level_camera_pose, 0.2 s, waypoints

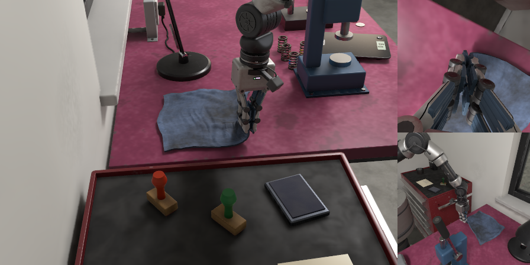R 90 645 928, -7 100 -2, -96 -7 -26, 4. Camera 1519, -2 59 81, 100 4 0
R522661482493600498404493474004

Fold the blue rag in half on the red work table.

R515651481491600497404491472000
